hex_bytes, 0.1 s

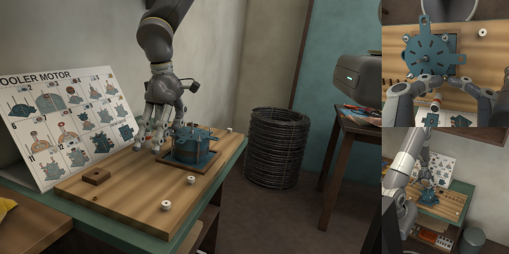R -38 263 681, 18 98 7, -46 14 -88, 8, tips 0 -17 158, 30 125 157, 0 14 160, -30 124 157. Camera 379, 2 34 94, 100 -6 0

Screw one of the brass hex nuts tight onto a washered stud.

8028027FC8037FA559F36800800800800800800800800800800800800
